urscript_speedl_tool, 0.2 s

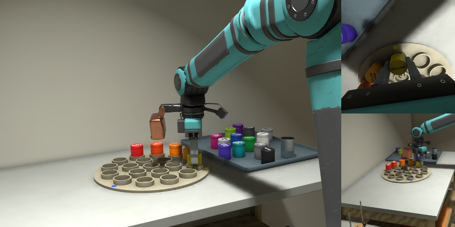R 55 320 1089, 0 100 0, -6 0 -100, 40. Camera 362, -1 17 99, 100 5 0

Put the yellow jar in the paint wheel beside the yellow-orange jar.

speedl(in_tool([0.000, 0.000, 0.005, 0.00, 0.00, 0.00]), a=5)
rq_move(176)
